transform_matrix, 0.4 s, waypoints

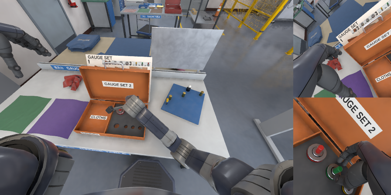R 430 134 67, 4 3 -100, 95 32 4, 27, tips 15 26 124, 24 67 125, 6 68 125, -10 40 66, -21 39 59. L 368 399 413, 0 0 -100, -100 0 0, 96, tips 15 12 123, 21 -106 124, 4 -106 125, -13 -107 122, -28 -104 102. Base. Head 5 52. Camera 107 9 605, 61 5 -79, 9 -100 0
right matrix: -0.319 0.947 0.036 0.430 0.947 0.318 0.034 0.134 0.021 0.044 -0.999 0.067; gripper: 0.027; thumb: 0.015 0.026 0.124; index: 0.024 0.067 0.125; middle: 0.006 0.068 0.125; ring: -0.010 0.040 0.066; little: -0.021 0.039 0.059
left matrix: 0.000 -1.000 -0.002 0.368 -1.000 0.000 -0.002 0.399 0.002 0.002 -1.000 0.413; gripper: 0.096; thumb: 0.015 0.012 0.123; index: 0.021 -0.106 0.124; middle: 0.004 -0.106 0.125; ring: -0.013 -0.107 0.122; little: -0.028 -0.104 0.102
base: 0.000 0.000 0.000
head: 0.088 0.908

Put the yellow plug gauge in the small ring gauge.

right matrix: -0.320 0.947 0.035 0.433 0.947 0.319 0.033 0.104 0.020 0.043 -0.999 0.107; index: 0.023 0.068 0.126; little: -0.022 0.039 0.059
left matrix: 0.000 -1.000 -0.001 0.367 -1.000 0.000 -0.001 0.399 0.001 0.001 -1.000 0.413
head: 0.092 0.901
